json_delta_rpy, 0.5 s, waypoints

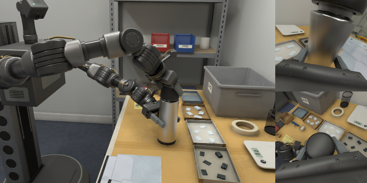R 745 -259 978, 48 52 -70, 74 -68 1, 71. L 743 -277 848, 62 -76 -20, -77 -63 0, 74. Camera 671 -1084 1275, -7 93 -35, 100 8 2

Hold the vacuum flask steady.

{"right": {"position": {"x": 4.3, "y": -7.2, "z": -0.5}, "rotation": {"roll": 0.4, "pitch": 0.5, "yaw": -38.4}, "grip": 0.52}, "left": {"position": {"x": 0.7, "y": -0.6, "z": -0.2}, "rotation": {"roll": 0.0, "pitch": 0.1, "yaw": 0.2}, "grip": 0.52}}
